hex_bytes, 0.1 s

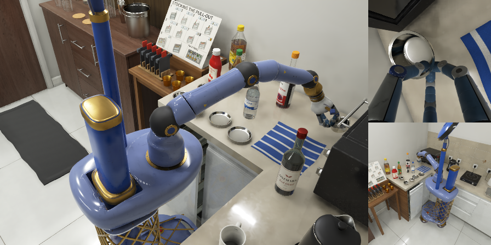R 651 925 1094, 54 83 -14, -80 56 23, 1, tips 0 -9 146, 6 5 145, -6 6 145. Base. Camera 1480, 0 65 76, 100 -1 0

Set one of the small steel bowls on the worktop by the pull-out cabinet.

7CC84F6F47EE800800FFF800800800800800800800800800800800800
